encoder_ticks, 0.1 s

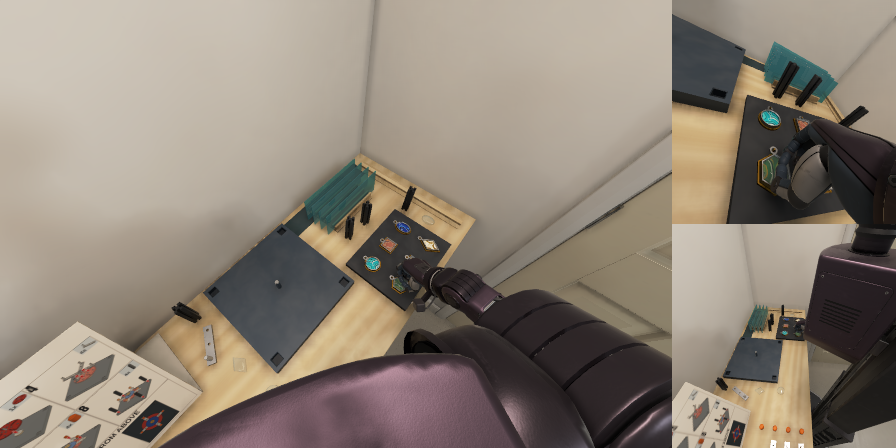R joints -38 41 1 116 29 -36 23, 283 -267 886, 0 17 -98, 100 0 0, 0, tips 15 31 91, 16 42 91, 5 36 62, -8 34 56, -18 32 50. Torso joints 847. Base. Camera 114 -26 1554, 50 -17 -85, -33 -95 0
1617,2509,2058,3370,2375,1639,2308,0,15,31,91,16,42,91,5,36,62,-8,34,56,-18,32,50,847,0,0,2048

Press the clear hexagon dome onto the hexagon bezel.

1626,2506,2049,3353,2376,1649,2303,0,15,35,91,17,42,91,5,37,62,-8,34,56,-18,32,50,847,0,0,2048
